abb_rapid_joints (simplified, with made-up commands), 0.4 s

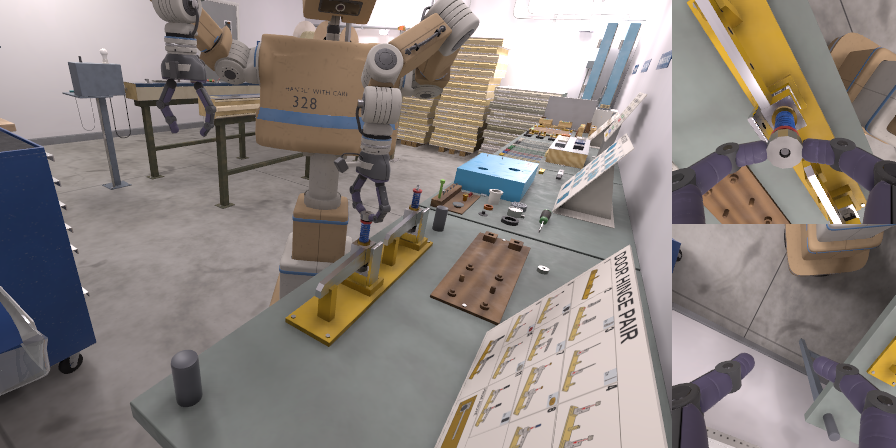R joints 142 36 -124 111 -75 37 74, 357 -292 1147, 0 0 -100, 12 99 0, 50, tips 0 -33 146, 0 33 147. L joints 118 -2 -134 82 -48 33 -155, 439 112 1001, 0 0 -100, -87 -50 0, 22, tips 0 21 130, 0 -19 131. Torso joints 563. Base. Camera 1149 36 1311, -91 1 -42, -2 100 8
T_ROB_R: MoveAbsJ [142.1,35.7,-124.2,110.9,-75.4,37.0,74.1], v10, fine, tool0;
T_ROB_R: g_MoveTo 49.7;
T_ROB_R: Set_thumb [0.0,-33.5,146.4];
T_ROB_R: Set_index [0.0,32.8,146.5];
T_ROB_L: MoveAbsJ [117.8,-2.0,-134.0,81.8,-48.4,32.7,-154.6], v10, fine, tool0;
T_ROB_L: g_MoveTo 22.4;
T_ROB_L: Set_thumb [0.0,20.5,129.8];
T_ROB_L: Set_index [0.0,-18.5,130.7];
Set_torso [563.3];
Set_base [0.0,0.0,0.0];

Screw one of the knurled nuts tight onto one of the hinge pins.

T_ROB_R: Set_thumb [0.0,-34.1,145.6];
T_ROB_R: Set_index [0.0,32.6,146.7];
T_ROB_L: MoveAbsJ [117.8,-2.0,-134.0,81.8,-48.4,32.8,-154.6], v10, fine, tool0;
T_ROB_L: g_MoveTo 35.8;
T_ROB_L: Set_thumb [0.0,27.5,130.0];
T_ROB_L: Set_index [0.0,-25.6,130.2];
Set_base [0.1,-0.1,0.0];
